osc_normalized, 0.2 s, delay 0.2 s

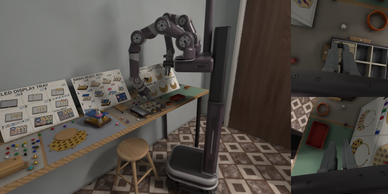R 265 -118 194, -1 57 -82, 100 0 0, 15. L 332 149 58, -26 -51 -82, -89 45 1, 11. Base. Camera -114 1151 497, 41 -84 -36, -91 -41 -7

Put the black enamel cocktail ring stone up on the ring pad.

[0.000, 0.000, 0.000, 0.000, 0.000, 0.000, 0.68, 0.002, 0.003, -0.018, -0.001, 0.004, -0.003, 1.00, 0.000, 0.000, 0.000]
